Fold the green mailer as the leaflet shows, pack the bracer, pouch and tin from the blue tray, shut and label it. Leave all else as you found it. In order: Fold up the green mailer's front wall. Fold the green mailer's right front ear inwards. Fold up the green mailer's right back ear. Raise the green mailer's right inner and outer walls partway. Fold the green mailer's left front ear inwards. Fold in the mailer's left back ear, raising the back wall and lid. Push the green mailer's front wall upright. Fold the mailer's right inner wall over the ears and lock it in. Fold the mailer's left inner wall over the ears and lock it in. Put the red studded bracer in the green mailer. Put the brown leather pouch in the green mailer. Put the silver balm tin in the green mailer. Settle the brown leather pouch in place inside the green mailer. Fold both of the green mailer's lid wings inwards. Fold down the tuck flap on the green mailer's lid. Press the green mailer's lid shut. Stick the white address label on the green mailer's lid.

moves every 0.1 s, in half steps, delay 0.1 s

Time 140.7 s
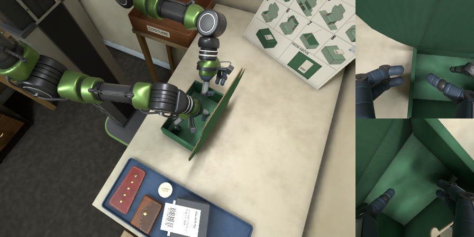C568 R504666313502600499402502479081t500452646i512550647m488550647e401601325 L530654341531593479444500417040t500529630i512472631m488472630e452601417

Rt500498499i500500499m500499499
Ri500501500
R498500500
Rm500501500 L496500502
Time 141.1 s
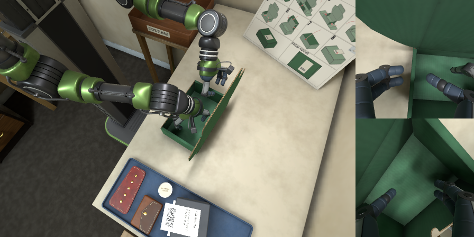C568 R504666313502600499402502479078t500452645i512548647m488547646e401601325 L530654341531593479444500417040t500529630i512472631m488472630e452601417

hold
hold
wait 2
R498490500e502488500 L498490502e502488500
R498474500e502472500 L498474502e502472500
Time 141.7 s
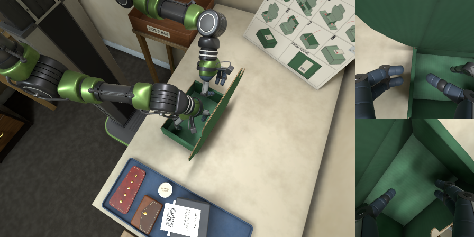C568 R504666313502600499402502479080t500451645i512548647m488548646e401601325 L530654341531593479444500417040t500529630i512472631m488472630e452601417

R498458500e502456500 L498456502e502456498
R498454502e502452500 L498452500e502452498
R498460502e502458500 L498460500e502458498
hold
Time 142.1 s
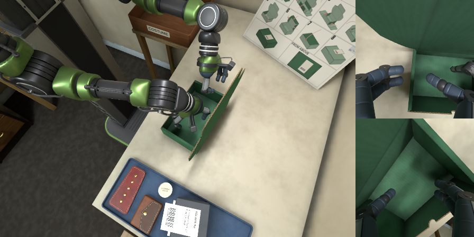C568 R504660313502600499402502479080t500451645i512548647m488548646e401595325 L530648341531593479444500417040t500529630i512472631m488472630e452595417

hold
hold
R496492500496496502500 L500500504500502498500t500499500i500501500m500501500
R478464500471472509500 L506508517496512496500t500498499
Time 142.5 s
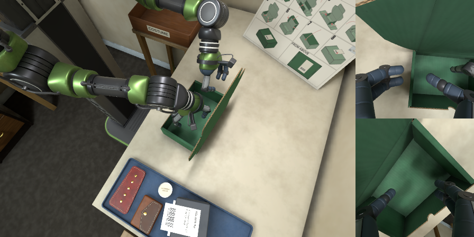C568 R504658313502600499402502479080t500451645i512548647m488548646e401592325 L530646341531593479444500417040t500529630i512472631m488472630e452592417

R454436497442446518500 L511518531495522493500t500492496i500506498m500506498
R427430484425424526500 L515514548491530493500t500497499i500502500m500502500
R409440466422414534500 L518502556489534491500t500492497i500506498m500506498
R400462443427408540500 L520490560485536488500t500502502i500499501m500499501
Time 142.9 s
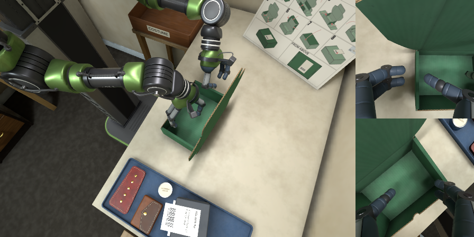C568 R498650311498596473411486457080t500451645i512548647m488548646e397592326 L532648345531591474436499423031t500524627i512476630m488476629e452592418

R397478426435404545500 L522482557483536488500m500499501
R397494414444400550500 L531478544479534488500
R399500408454400553500 L541472527477534487500
R402504405466400555500 L546472505475532485500
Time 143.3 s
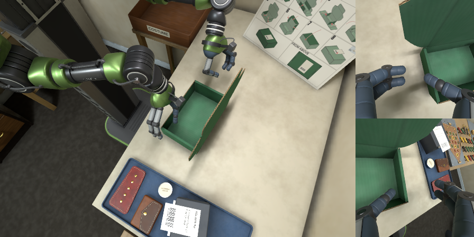C568 R481644299503577436453445431080t500451645i512548647m488548646e385593327 L536646354530586458421497439033t500525629i512475630m488475630e453592420

R406506403478402556500 L548472487475530485500
R412510402490404557500 L545476477473528485500
R416510400500408556500 L543478473473526485500
R422512401510412553500 L539482472473524485500
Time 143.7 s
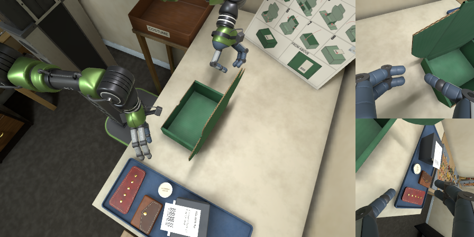C568 R467645284517569430508428431080t500451645i512548647m488548646e374591331 L543642353527577443412496453034t500526629i512475630m488475630e462591418

R426512403519418550500 L537482472473522485500
R432512404525424545500 L533484473473518485500
R438512407530430539500 L529486475475516485500
R443512411534438534500 L520490484483510490500
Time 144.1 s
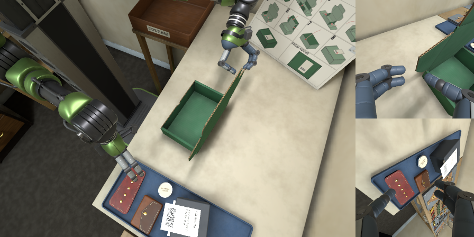C568 R453647266528582450567446449080t500451645i512548647m488548646e379592335 L550638348524563426405498468034t500526629i512475630m488475630e471588416

R448510420535448530500
R464504444524466521500 L500496498
R479500470513482511500
hold
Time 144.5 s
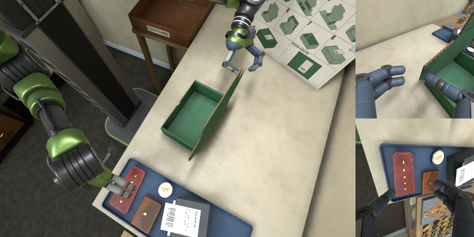C568 R445649254525593474587467465080t500451645i512548647m488548646e390593326 L553637345523556420404500472034t500526629i512475630m488475630e475587415

hold
hold
hold
hold
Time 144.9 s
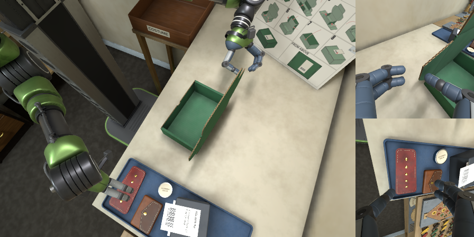C568 R443649252523595479590471468080t500451645i512548647m488548646e391593325 L553636345523556420404500472034t500526629i512475630m488475630e475587415

R500500500
R500500500
R500498500
hold
hold
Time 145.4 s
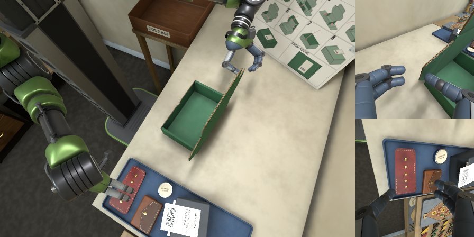C568 R444650252523595478590471468080t500451645i512548647m488548646e391593325 L553636345523556420404500472034t500526629i512475630m488475630e475587415

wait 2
Rt500496501i500504501m500504501
Rt500487502i500512502m500512502
Rt500480501i500519501m500520501
Rt500481500i500517500m500521499
Rt500485498i500514498
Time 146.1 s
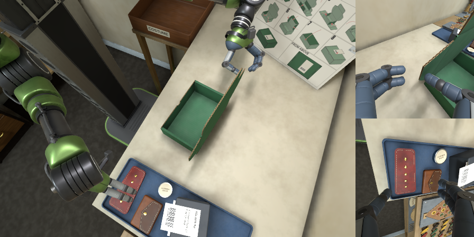C568 R444649252523595478590471468103t500439647i512560648m488559648e391593325 L553636345523556420404500472034t500526629i512475630m488475630e475587415

Rt500492499
hold
hold
R498510500502502502500t500504500i500496500m500496500
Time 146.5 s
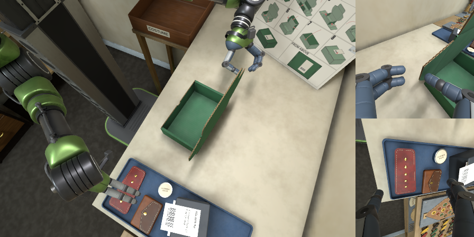C568 R444649252523595478590471468126t500425646i512573647m488573647e391593325 L553636345523556420404500472034t500526629i512475630m488475630e475587415

R498522500506504505500t500512500i500488500m500488500
R500530500507504507500m500488500
R500532500509504507500t500511499i500489499m500489499
R500532498509504507500t500510500i500489500m500489500
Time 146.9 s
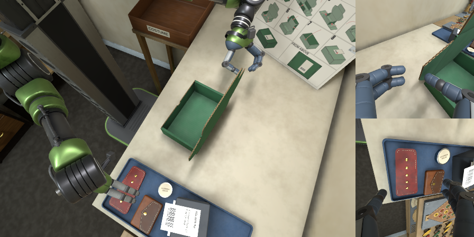C568 R444652252521596480590473466116t500432646i512565647m488565647e393593323 L553636345523556420404500472034t500526629i512475630m488475630e475587415

R498532498509506507500t500511500i500489500m500488500
R498532498509506507500t500510500i500495500m500495500
R498530498509504507500t500504500i500496500m500495500
R500532500509504509500t500504500i500497500
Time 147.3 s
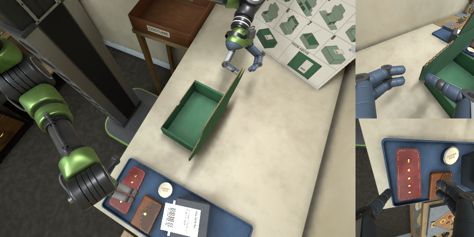C568 R444658251516598485590479462088t500447646i512552647m488551647e396592319 L553636345523556420404500472034t500526629i512475630m488475630e475587415

R500532498509504509500i500497500m500496500
R500532500507504509500m500499500
R500532498509504507500t500503500i500498500m500497500
R500538500511506509500t500501500i500499500m500501500
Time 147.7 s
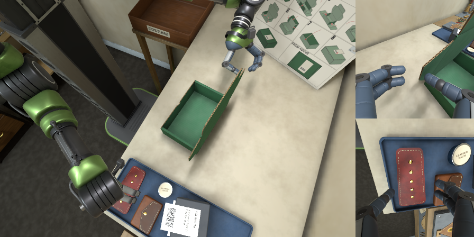C568 R444664251511599490590486459082t500450646i512549647m488548647e399591315 L553636345523556420404500472034t500526629i512475630m488475630e475587415

R500542498513508513500
R500540498512506515500t500499500m500501500
R500532498511506513500
R500522500
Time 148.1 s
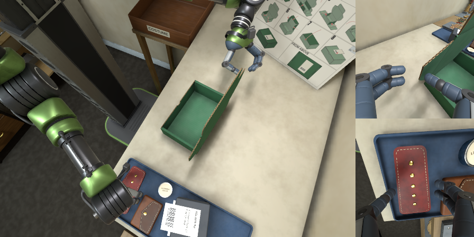C568 R444671251503600497589496455080t500451646i512549647m488548647e405590308 L553636345523556420404500472034t500526629i512475630m488475630e475587415

R498512502504502502500
R498508504
Rt500508500i500491500m500492500
Rt500502500i500498500m500498500
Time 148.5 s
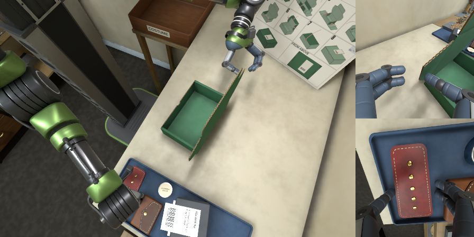C568 R444673250500600500588500453080t500451646i512548646m488548646e408588305 L553636345523556420404500472034t500526629i512475630m488475630e475587415

Rt500505500i500495500m500495500
Rt500509500i500493500m500493500
hold
Ri500493500m500493500
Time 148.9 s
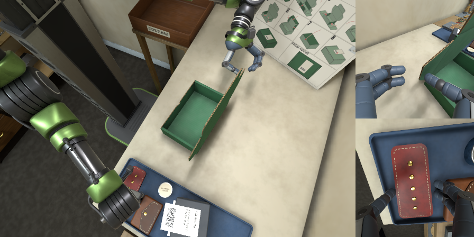C568 R444673250500600500588500453077t500453645i512546646m488546646e408588305 L553637345523556420404500472034t500526629i512475630m488475630e475587415

Rt500509499i500493500m500492500
hold
Rt500508499i500493500m500491500
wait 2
R498504502500500500500
R500500500498500498500
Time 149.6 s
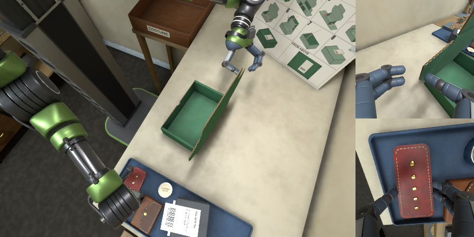C568 R444673250501600500588499453069t500457645i512542646m488544646e408588305 L553636345523556420404500472034t500526629i512475630m488475630e475587415

R500498500
R500496500t500509500
R498492500
R498490502
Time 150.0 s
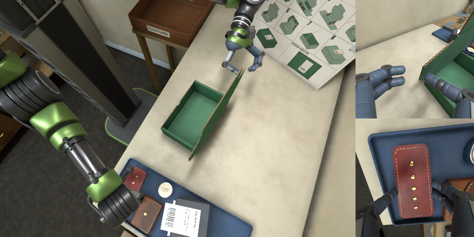C568 R445673250501600499588499453068t500457645i512541646m488543646e407589305 L553636345523556420404500472034t500526629i512475630m488475630e475587415

R498486502496500496500
R498482502495498493500
R496478502493496491500
R496472502491496489500
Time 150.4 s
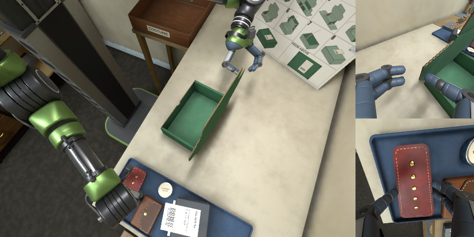C568 R445671250503600498588496453068t500457645i512542646m488543646e406589307 L553636345523556420404500472034t500526629i512475630m488475630e475587415

R496464504489494489500
R498452504486490484500
R499426510486464478500
R506404519489432471500
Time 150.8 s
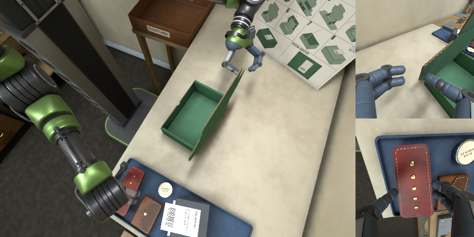C568 R444666250510599492589487457068t500457645i512542646m488543646e401591313 L553636345523556420404500472034t500526629i512475630m488475630e475587415

R523406543497408474500
R543424569504398480500
R560452591506392487500
R569470604503390488500
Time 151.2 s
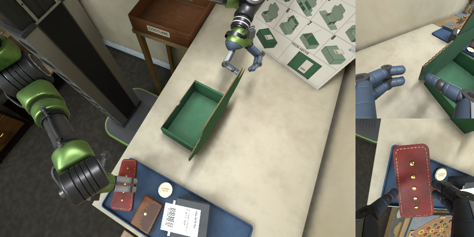C568 R449651256528596498596472501068t500457645i512542646m488543646e393592323 L553636345523556420404500472034t500526629i512475630m488475630e475587415

R575484609499388488500
R576490611495386487500
R578494611493386489500
R580498611491386491500
